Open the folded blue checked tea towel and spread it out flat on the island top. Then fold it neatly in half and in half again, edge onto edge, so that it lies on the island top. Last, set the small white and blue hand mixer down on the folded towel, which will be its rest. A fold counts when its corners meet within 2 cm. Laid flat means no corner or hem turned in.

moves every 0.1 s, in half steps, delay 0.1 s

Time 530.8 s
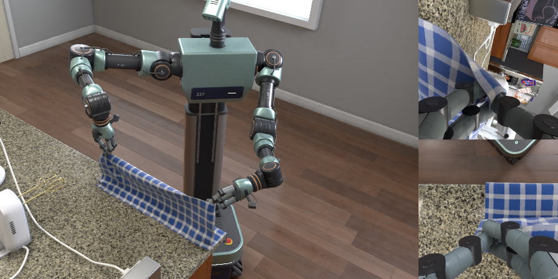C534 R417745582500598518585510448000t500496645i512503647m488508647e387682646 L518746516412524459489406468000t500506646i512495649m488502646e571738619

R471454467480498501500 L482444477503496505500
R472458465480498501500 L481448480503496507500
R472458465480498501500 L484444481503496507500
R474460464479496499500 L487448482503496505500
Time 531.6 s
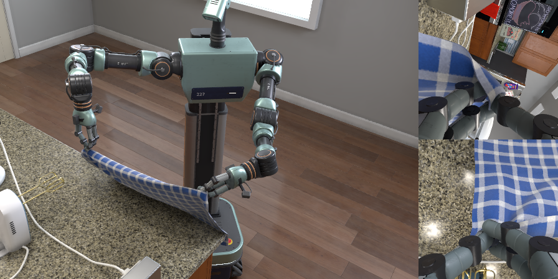C534 R404728564502599489586493450000t500496645i512503647m488508647e387681648 L510724506412518456500407462000t500506646i512495649m488502646e569721611

R484482481486498498500 L495474494501496502500
R491490491 L498484501501498502500
hold
R503496505498500501500 L504496505
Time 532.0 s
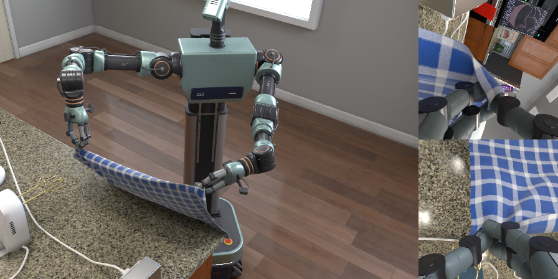C534 R400724558504598479587487453000t500496645i512503647m488508647e386682648 L508719503413518454502408460000t500506646i512495649m488502646e569716609

hold
hold
hold
hold
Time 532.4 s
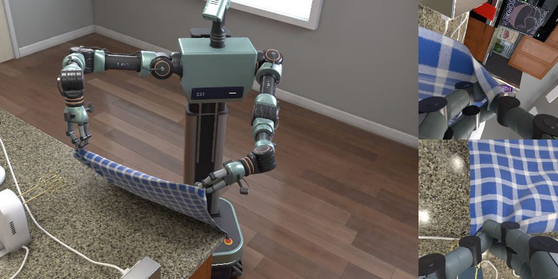C534 R400724558503598479587487453000t500496645i512503647m488508647e386683648 L508719503413518454502408460000t500506646i512495649m488502646e569715609

R503498510 L503496507
hold
R503500505 L501496506
L501496506
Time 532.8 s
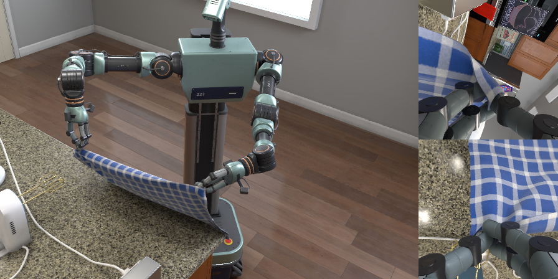C534 R400724559503598479587487453000t500496645i512503647m488508647e386687648 L508719503413518454502408460000t500506646i512495649m488502646e569716609

hold
hold
hold
hold
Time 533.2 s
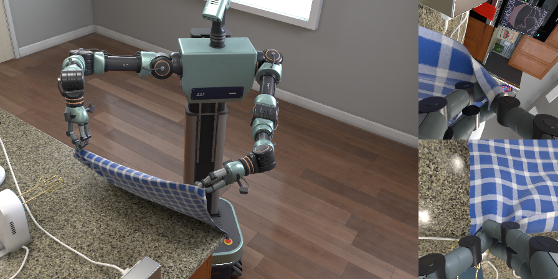C534 R400724559503598479587487453000t500496645i512503647m488508647e386686648 L508719503413518454502408460000t500506646i512495649m488502646e569716609

hold
R503504510502500504500 L504512505501500502500
R507512514505500506500 L504528505502500504500
R511518517507502505500 L504538505
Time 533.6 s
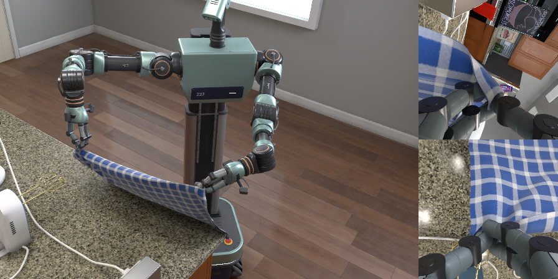C534 R400724559502598479587488453000t500496645i512503647m488508647e386686648 L508720503413517454503408460000t500506646i512495649m488502646e569716609

R511520519509502500500 L504540505
R512520521510502497500 L503544507
R510518522510504497500 L503542507499498498500
R512518521508504498500 L503544507
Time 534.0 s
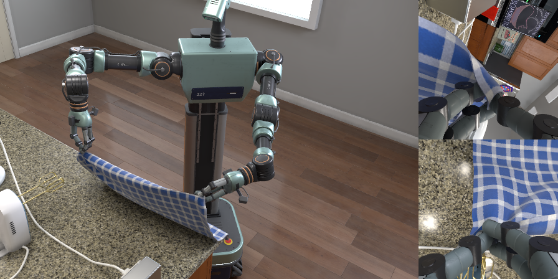C534 R403729562501599486587492451000t500496645i512503647m488508647e386683648 L508729503413517454504409460000t500506646i512495649m488502646e569717609

R512520521508504498500 L503542507499496498500
R513520523509504500500 L503540507
R511518523510502502500 L503540505497496499500
R511514523510502502500 L504536505497494499500
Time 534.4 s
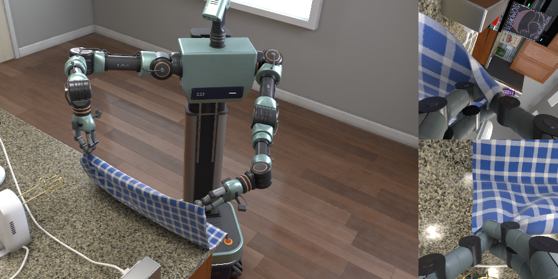C534 R405734565501600492585495448000t500496645i512503647m488508647e386684647 L509739503414518452503408460000t500506646i512495649m488502646e569719610

R510512522509502500500 L503532507499494498500
R507506514504502500500 L502516508
hold
L503496505
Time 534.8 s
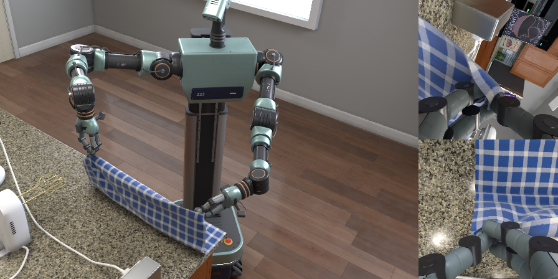C534 R407737568501600498584499446000t500496645i512503647m488508647e387681647 L509746503416518449504408461000t500506646i512495649m488502646e569722611

hold
hold
hold
hold
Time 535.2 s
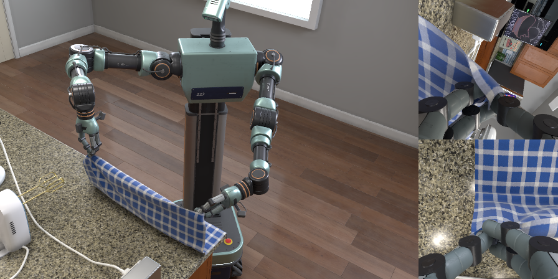C534 R407737568501600498584499446000t500496645i512503647m488508647e387681647 L509746503416518449504408461000t500506646i512495649m488502646e569721611

hold
hold
hold
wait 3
R509506514504500498500 L509508514497502499500
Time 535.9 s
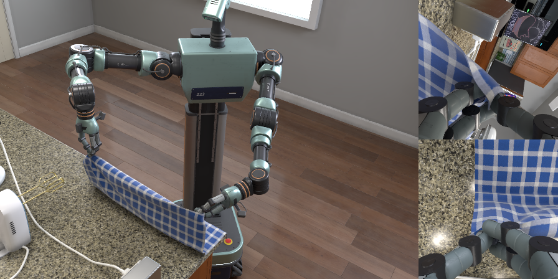C534 R407737568501600498584499446000t500496645i512503647m488508647e387681647 L509746503416518449504408461000t500506646i512495649m488502646e569721611

R515514522508502498500 L514518520496504497500
R520518528511502499500 L517524525496506495500
R519518531511500499500 L518522527496508495500
R519518531512500497500 L518524529496508495500
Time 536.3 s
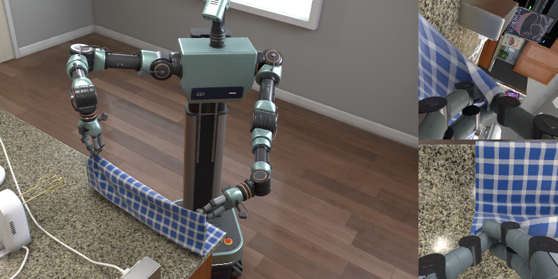C534 R409740571502600503584501446000t500496645i512503647m488508647e387681646 L511750506415519451501407463000t500506646i512495649m488502646e570727613

R518520532512502497500 L518522527496506495500
R518520532511502499500 L515522526496506495500
R518522532511500499500 L515522526497506495500
R518524532512500497500 L517520525497506495500
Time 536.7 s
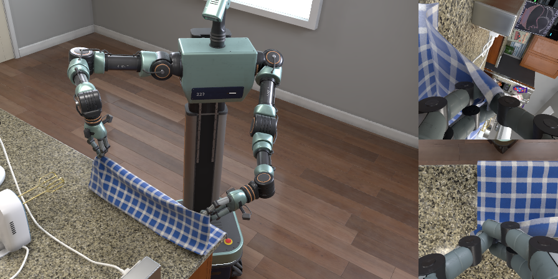C534 R413744577503599512584504445000t500496645i512503647m488508647e387684646 L514756511413520455495406466000t500506646i512495649m488502646e571733616

R518522529510500497500 L518520523496506495500
R517522530510500497500 L515520522495504494500
R517524530511500499500 L513520523495504494500
R517526530510500497500 L515518522497504493500
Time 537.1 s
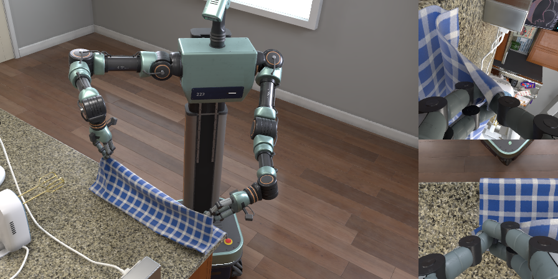C534 R417750582505598520584507446000t500496645i512503647m488508647e386687646 L517761515412523458490406469000t500506646i512495649m488502646e572739619

R516522528508500498500 L515518522497504493500
R518522527508500498500 L515520522497502493500
R516524528508500498500 L515518522497502493500
R516524528508500498500 L515518522497504493500
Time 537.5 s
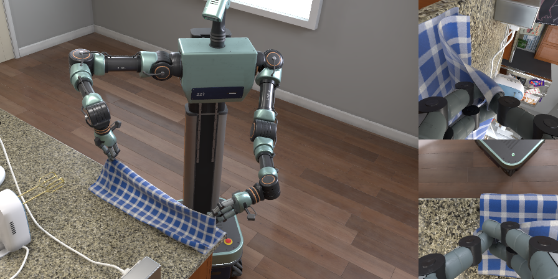C534 R421756587506596527584509446000t500496645i512503647m488508647e387685645 L520766519413527459484405472000t500506646i512495649m488502646e573743623

R517524530507500497500 L515518522496504491500
R517522530505500497500 L514516520496504491500
R518524527505500497500e497504499 L512516521497504493500
R515522526506500499500 L511516519497504493500
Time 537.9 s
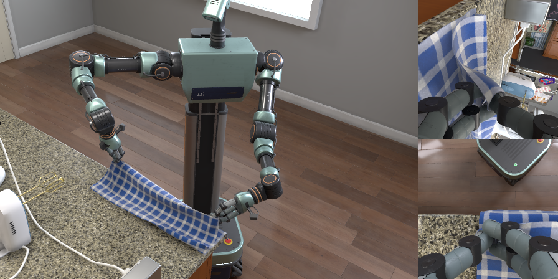C534 R424761593508594532584511447000t500496645i512503647m488508647e386690645 L523770523413531461477406475000t500506646i512495649m488502646e573747626

R514518524506500499500 L512512516497502495500
R510510515 L510508511
hold
hold
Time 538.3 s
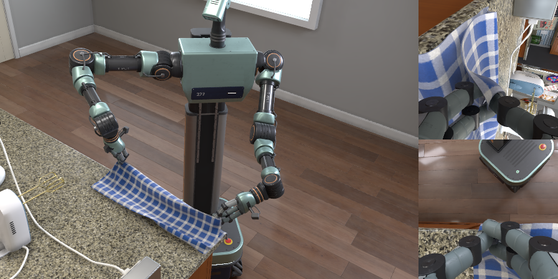C534 R427766597509593536584512447000t500496645i512503647m488508647e387685643 L525774526414534462473407477000t500506646i512495649m488502646e574750629

hold
hold
hold
L503496501
